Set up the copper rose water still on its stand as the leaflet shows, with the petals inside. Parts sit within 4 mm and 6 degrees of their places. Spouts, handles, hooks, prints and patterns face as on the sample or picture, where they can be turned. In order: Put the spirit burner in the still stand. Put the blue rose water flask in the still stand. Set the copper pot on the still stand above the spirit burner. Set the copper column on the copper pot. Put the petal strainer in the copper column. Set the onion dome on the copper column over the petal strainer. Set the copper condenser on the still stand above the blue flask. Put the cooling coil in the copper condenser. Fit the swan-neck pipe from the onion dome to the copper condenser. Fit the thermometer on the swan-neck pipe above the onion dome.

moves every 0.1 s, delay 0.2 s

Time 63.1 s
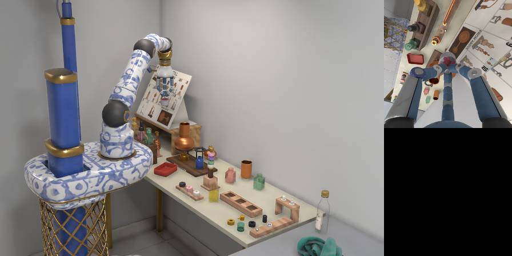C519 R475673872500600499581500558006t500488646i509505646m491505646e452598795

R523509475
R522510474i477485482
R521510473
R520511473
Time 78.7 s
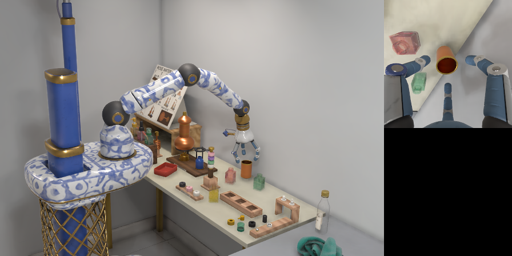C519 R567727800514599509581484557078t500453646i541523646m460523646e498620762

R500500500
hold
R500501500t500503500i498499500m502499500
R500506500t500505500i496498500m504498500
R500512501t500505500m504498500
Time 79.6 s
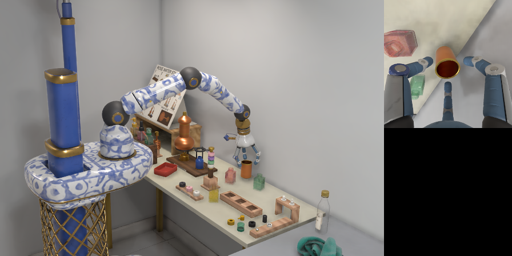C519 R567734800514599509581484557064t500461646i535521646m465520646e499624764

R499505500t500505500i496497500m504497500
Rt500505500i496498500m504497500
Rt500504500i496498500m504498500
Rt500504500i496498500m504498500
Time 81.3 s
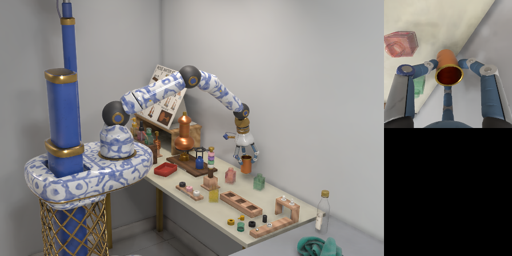C519 R565727801514599509581483557046t500470646i527516646m473515646e497619763

R471457510500499501500
R467458512
R463463513
R459467514
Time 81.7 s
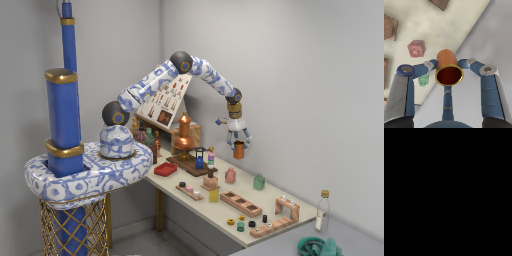C519 R554709805514599509580483557046t500470646i527516646m473515646e486603763

R456475515
R453483516m526487488
R450492517
R450499517
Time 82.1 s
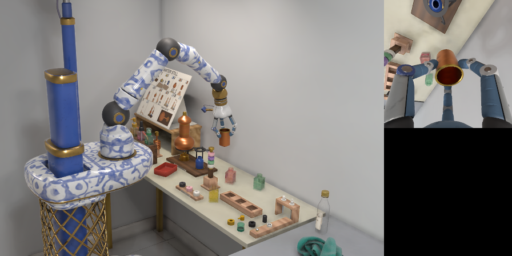C519 R536698811514599509580483557046t500470646i527516646m473515646e473591764

R453506516
R460511514
R475513509
R487512504
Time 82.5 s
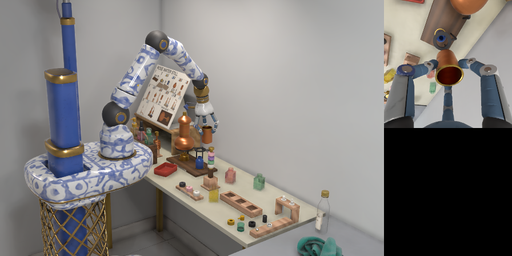C519 R517700818514599509580483557046t500470646i527516646m473516646e464586767

R496507501
R499502500
hold
hold
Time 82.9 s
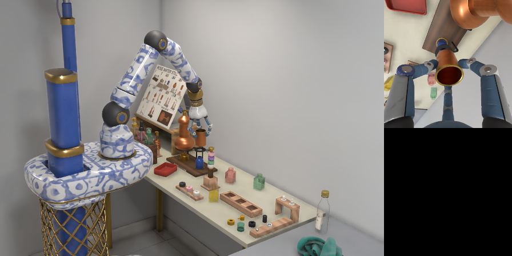C519 R513704819514599509581484557046t500470646i527516646m473516646e464587769

R500503500499500501500
R499506500498500502500
R499507500
R499507500
R500506500
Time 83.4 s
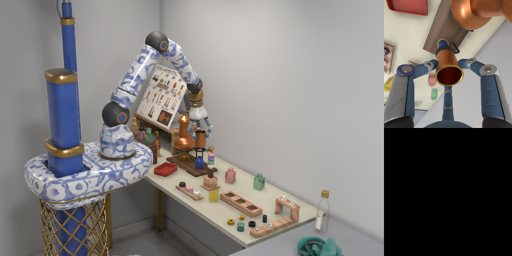C519 R513706819512599507581486557046t500470646i527516646m473516646e465588770

R500506500
R500505500
R500504500
hold
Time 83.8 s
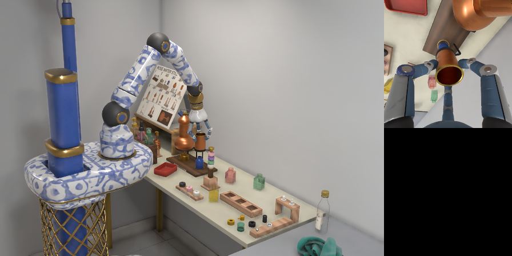C519 R513709819512599507581486557046t500470646i527516646m473516646e466590771

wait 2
Rt500511496i486492495m513492495
Rt500501500i499500500m501500500
Rt500499500i501500500m499500500
Rt500499500i501501500m499501500
Rt500498500i501501500m499501500
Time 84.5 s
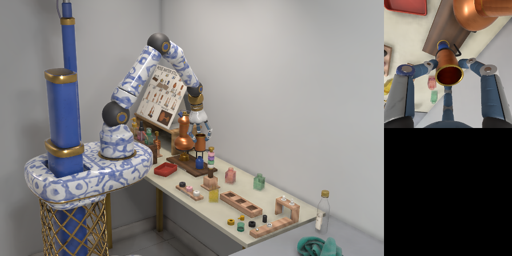C519 R513710819512599507581486557050t500468646i529517646m471517646e466590772

Rt500498500i502501500m499501500
Rt500492500i507504500m493504500
R500498500t500492500i506503500
R500493499
R500487499i502501500
R499482500e496493490
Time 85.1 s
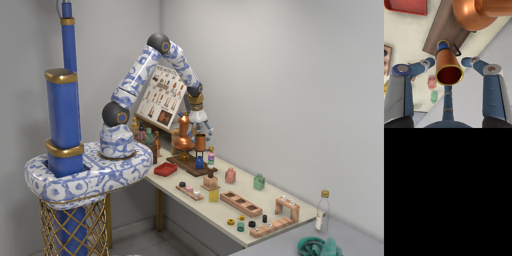C519 R513709819512599507581486557065t500460646i535520646m465520646e466589771

R500478500e495492489
R501482500e495494492
R500489500e496497496
R500495500e498499499
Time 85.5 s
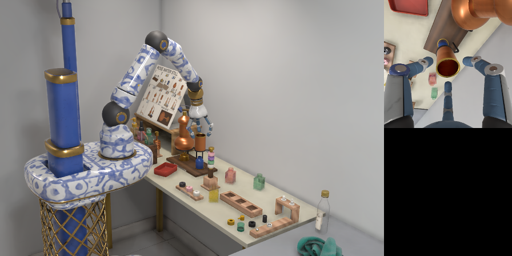C519 R513701819512599508581486557067t500459646i536521646m464521646e464586767

hold
R500500500
hold
R499500500t500503500i498499500m502499500
